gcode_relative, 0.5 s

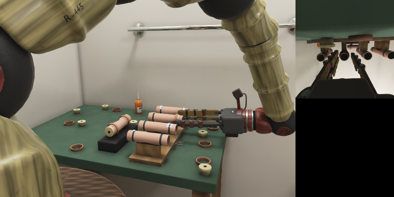R 514 -313 64, 38 92 -10, -92 38 -1, 45. Camera -233 -183 336, 97 -3 -26, -4 -100 -2

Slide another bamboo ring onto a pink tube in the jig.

G91 G1 X-2.4 Y-8.4 Z4.2 A-0.4 B0.3 C0.0 S49.9
